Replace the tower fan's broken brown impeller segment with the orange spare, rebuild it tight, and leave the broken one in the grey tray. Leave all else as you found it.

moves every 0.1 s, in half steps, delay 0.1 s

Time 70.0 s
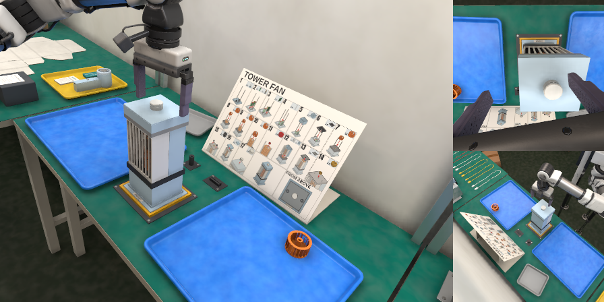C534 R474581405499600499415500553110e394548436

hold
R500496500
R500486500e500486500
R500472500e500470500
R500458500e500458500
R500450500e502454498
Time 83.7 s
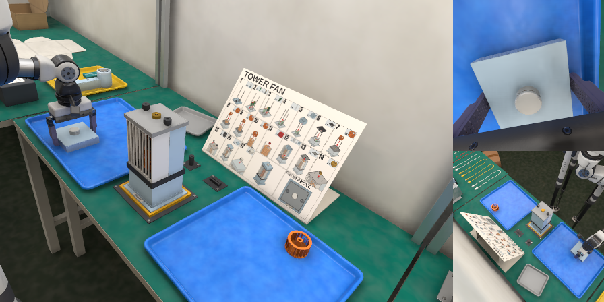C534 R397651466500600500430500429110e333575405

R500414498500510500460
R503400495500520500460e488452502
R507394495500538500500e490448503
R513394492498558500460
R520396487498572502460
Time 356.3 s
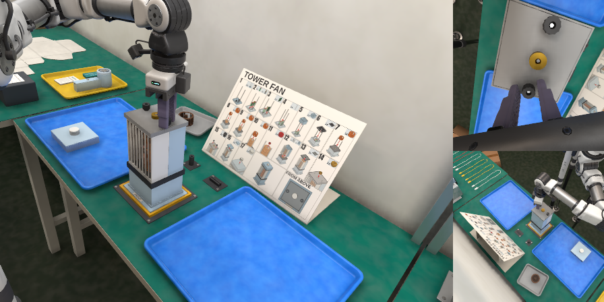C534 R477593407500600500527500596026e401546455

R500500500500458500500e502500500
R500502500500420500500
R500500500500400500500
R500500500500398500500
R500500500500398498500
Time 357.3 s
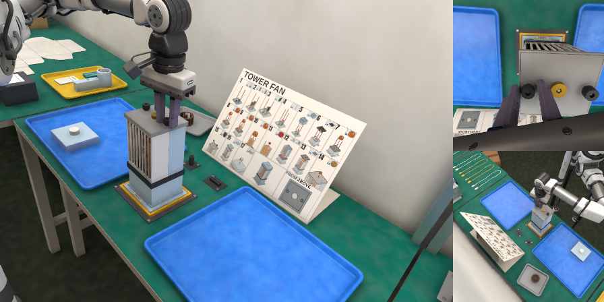C534 R477593407500600500409500542026e400538454

R498500500498396498500
R500500500498396498500
R500500500500398498500e497482496
R500500500500404500500
R500500500500438500500
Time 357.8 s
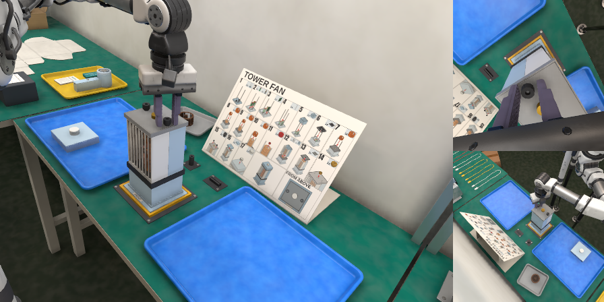C534 R477593407500600500412500452026e400532454

R500500500500476500500
hold
R500500500500500500474
hold
hold
hold
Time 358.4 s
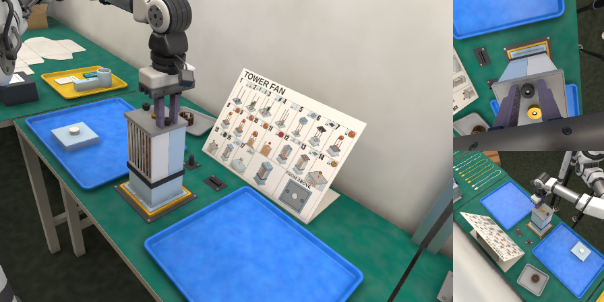C534 R477593407500600500429500430026e400531453

hold
hold
R500500498500508500500
R500500498500544500500
R500500498500584500500
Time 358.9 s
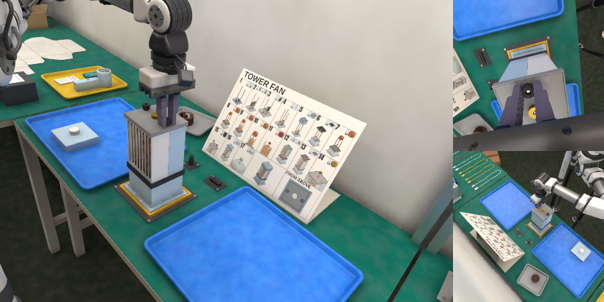C534 R477593407500600500426500433016e400531453

R500500498500606500500
R500500498500606500500
R498500498500570500500
R498500500
R498500500502508500500
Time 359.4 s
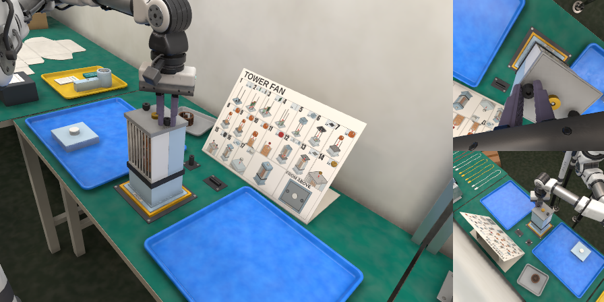C534 R477593407500600499400500499016e400536454

hold
hold
R498500500500502500510
hold
hold
hold
